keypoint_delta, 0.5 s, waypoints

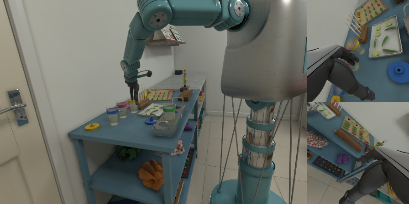R 651 127 1235, 0 100 0, -86 0 51, 96, tips 15 -12 123, 21 106 124, 4 106 125. L -114 233 860, 1 100 0, 24 0 -97, 84, tips 16 3 125, 21 -96 126, 4 -96 125. Base. Camera 378, -2 28 96, 100 7 0

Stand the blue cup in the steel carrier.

R500499500t500500500 L364515521525501507471499496t500500500i500500500m500500500 B500500500
